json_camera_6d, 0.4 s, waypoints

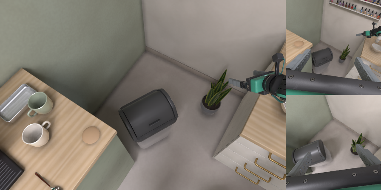R 408 -72 849, -28 -25 93, 94 -28 21, 110. L -33 302 440, 20 -65 73, 98 10 -17, 110. Camera 1641, -7 -45 -89
{"right": {"position": [0.408, -0.072, 0.849], "rotation": [-0.211, -0.927, -0.311, 0.936, -0.283, 0.210], "gripper": 0.110}, "left": {"position": [-0.033, 0.302, 0.440], "rotation": [-0.040, -0.750, -0.660, 0.980, 0.101, -0.174], "gripper": 0.110}}

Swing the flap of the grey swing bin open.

{"right": {"position": [0.393, -0.061, 0.879], "rotation": [-0.218, -0.925, -0.312, 0.934, -0.290, 0.209], "gripper": 0.042}, "left": {"position": [-0.033, 0.303, 0.440], "rotation": [-0.040, -0.749, -0.661, 0.980, 0.101, -0.173], "gripper": 0.110}}
